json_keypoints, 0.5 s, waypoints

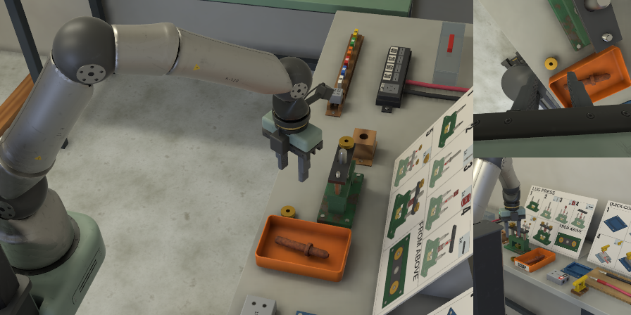R 268 -468 131, 0 0 -100, -45 -89 0, 42. Base. Camera -672 -725 1132, 66 26 -70, 29 -95 -8
{"arm": {"points": [268.2, -467.8, 251.2, 282.3, -440.4, 131.2, 254.4, -495.5, 131.2]}, "base": [0.0, 0.0, 0.000]}

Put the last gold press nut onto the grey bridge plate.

{"arm": {"points": [257.3, -457.4, 176.6, 257.3, -426.6, 56.5, 257.2, -488.4, 56.6]}}
